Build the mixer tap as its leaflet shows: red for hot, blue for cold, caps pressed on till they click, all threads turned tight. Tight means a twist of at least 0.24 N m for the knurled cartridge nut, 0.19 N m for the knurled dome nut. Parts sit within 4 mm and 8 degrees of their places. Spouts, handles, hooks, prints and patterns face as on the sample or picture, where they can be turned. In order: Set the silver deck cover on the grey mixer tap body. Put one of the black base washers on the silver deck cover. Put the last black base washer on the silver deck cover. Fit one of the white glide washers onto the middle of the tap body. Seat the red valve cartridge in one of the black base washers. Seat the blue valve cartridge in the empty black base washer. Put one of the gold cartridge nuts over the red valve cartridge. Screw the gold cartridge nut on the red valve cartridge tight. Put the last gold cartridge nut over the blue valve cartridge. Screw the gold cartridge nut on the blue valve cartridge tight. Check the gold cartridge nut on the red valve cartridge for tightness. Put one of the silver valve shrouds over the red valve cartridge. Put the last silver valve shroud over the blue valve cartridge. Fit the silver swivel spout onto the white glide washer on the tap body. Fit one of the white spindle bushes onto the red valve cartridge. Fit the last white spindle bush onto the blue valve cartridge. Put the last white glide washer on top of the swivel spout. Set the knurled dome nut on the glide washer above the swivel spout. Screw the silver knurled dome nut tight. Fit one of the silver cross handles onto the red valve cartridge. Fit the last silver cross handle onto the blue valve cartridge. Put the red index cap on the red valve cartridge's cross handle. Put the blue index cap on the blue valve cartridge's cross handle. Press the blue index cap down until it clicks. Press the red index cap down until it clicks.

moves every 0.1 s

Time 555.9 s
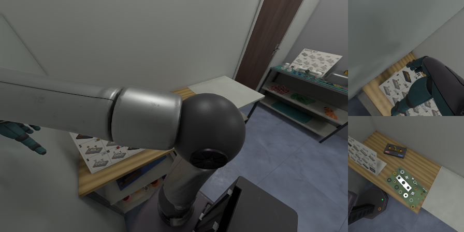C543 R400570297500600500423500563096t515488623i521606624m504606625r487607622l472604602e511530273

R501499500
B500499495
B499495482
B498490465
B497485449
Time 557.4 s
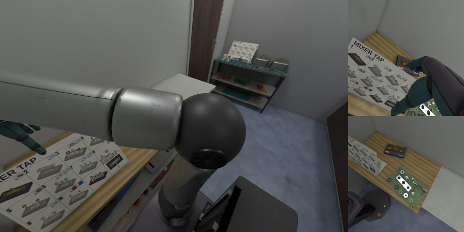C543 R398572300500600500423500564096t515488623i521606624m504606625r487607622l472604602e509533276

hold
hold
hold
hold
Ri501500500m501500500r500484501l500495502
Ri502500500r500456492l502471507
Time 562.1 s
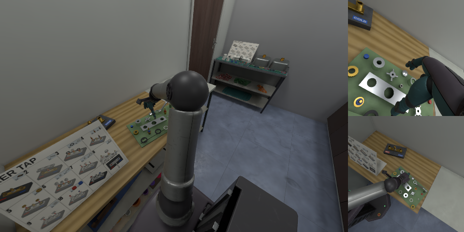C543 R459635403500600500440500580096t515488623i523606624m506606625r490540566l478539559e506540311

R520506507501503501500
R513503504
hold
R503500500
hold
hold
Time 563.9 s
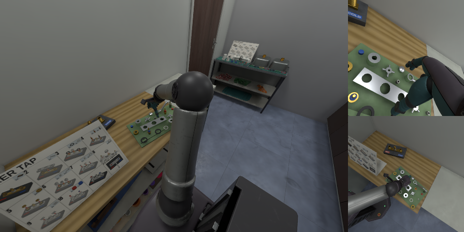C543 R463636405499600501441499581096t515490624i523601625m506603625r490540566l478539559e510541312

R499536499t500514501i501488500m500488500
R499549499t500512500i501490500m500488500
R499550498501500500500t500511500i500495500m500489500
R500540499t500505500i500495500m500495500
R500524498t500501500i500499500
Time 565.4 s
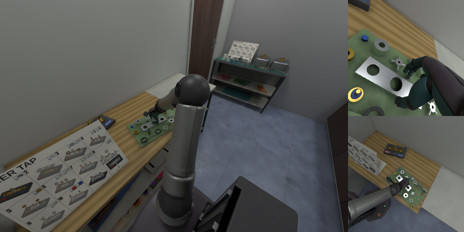C543 R463657405499600502441498581060t515509624i523584625m506585625r490540566l479539560e512548324

R501521499
R501517499
R500510499
hold
hold
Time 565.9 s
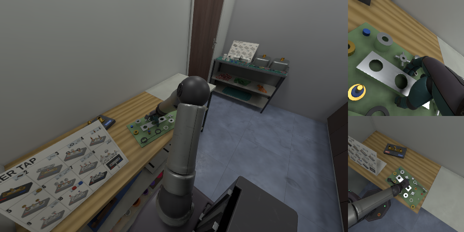C543 R466665405499600501441499581060t515509624i523584625m506585625r490540566l479539560e516553328

hold
hold
Rt500505500i500495500m500495500
hold
Rt500505500i500495500m500495500
Rt500504500i501500500m500495500
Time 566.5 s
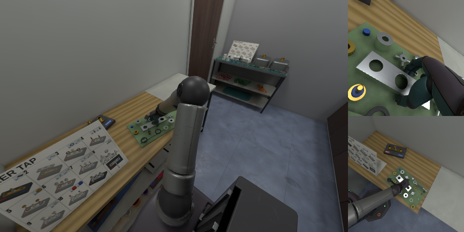C543 R466665405499600501441499581052t515514624i523580625m506580625r490540566l479539560e516553328

Rt500504500i500501500m500501500
Ri500498500m500498500r500500499
Rt501514498i499492500m500493499r500500497l500500498
Rt502524495i499486499m500486497l501500497
R501496499t502527493i499486498m500486496r500500497
R501491499t502529493i499484497m500484496r500500497l501501497
R501484499r500500497
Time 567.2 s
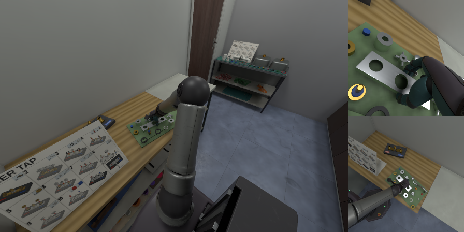C543 R466664405499600501441499581047t515517624i524578625m506578625r490540563l479539556e516552328

R500478499r500500497l500500498
R500476499r500500497l500500498
R500476499
R501480499m499485496r500501497l500501498
hold
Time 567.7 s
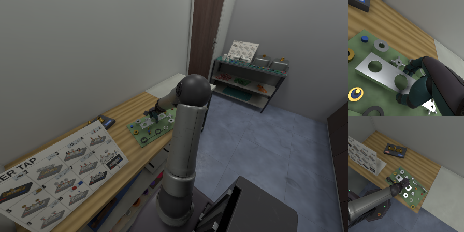C543 R466657405499600501441499581046t515516624i524578625m507578625r490540558l479540553e515549323

hold
Rr500501499l500501499
R500498499
hold
Rr499501499
R500496499
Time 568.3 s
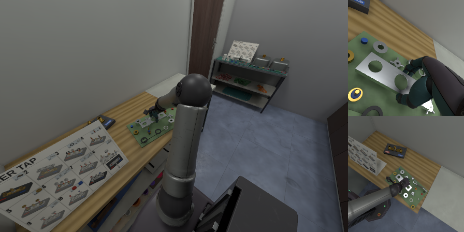C543 R466655405499600501441499581046t515516624i524578625m506578625r490542556l478541552e515548322

R500490499e499492499
R500481499e499483499
R501472499e499475498
R501467499e499471497
R501467499e500470497
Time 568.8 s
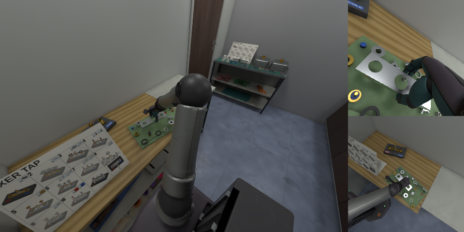C543 R462651408499600501442499582046t515516624i524578625m506578625r490542556l478542551e510544324

R500468499e500471499
R500469499e500471500
R500471499e500471501
R501476499e501473504
hold
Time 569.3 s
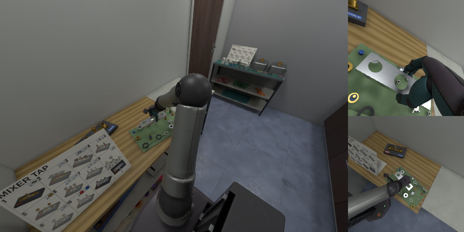C544 R467657405499600501442499581046t515516624i524578625m506578625r490542556l478542551e516551321

hold
hold
R500498499
hold
hold
R493494498500499500500
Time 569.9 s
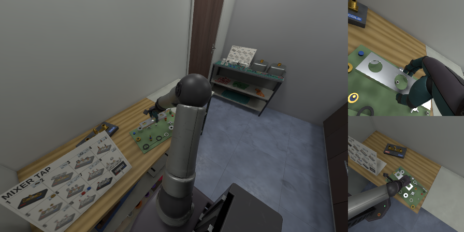C543 R464652407499600501441499581046t515516624i524578625m506578625r490542556l478542551e514545325

R484490497500497500500
R466487495500494500500
R449488492500492500500
R437490490500491500500
R431493490500490501500
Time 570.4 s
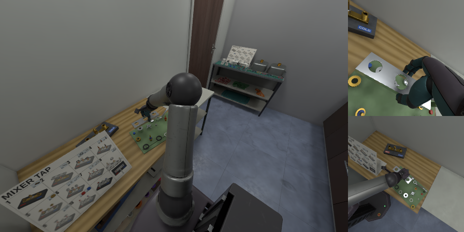C543 R448648405499600501434499575046t515516624i524578625m506578625r490542556l478542551e507544325

R429495490499490501500
R429497490499489501500
R429498489499489501500
R429498489500489501500
R429499489499490501500
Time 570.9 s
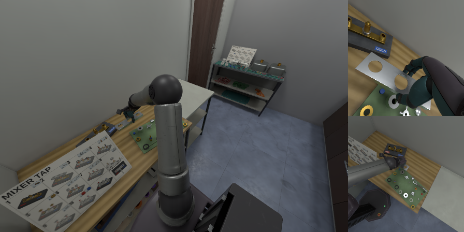C543 R423649403498600499424499565046t515516624i524578625m506578625r490542556l478542551e496549331

R429500490499490500500
R429502490499490500500
R428503490500489501500
R429504490500489501500
R429504490499489501500
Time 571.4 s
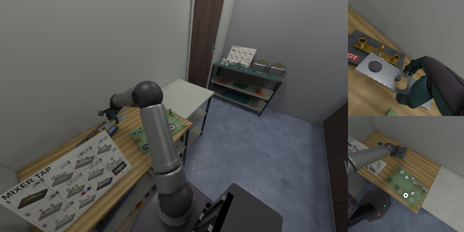C543 R395650399498600497416500554046t515516624i524578625m506578625r490542556l478542551e481556336

R430505490499490501500
R430507489499490501500
R430510489499490501500
R433513490500490501500
R446515492500491500500
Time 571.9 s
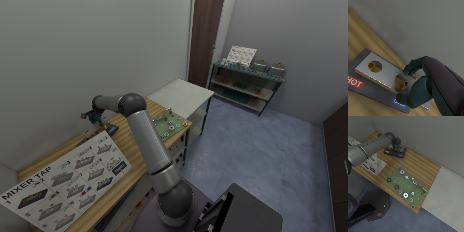C543 R367654395498600496409500541046t515516624i524578625m506578625r490542556l478542551e464570340

R463515494500494500500
R480511497
hold
R498501500500499501500
hold
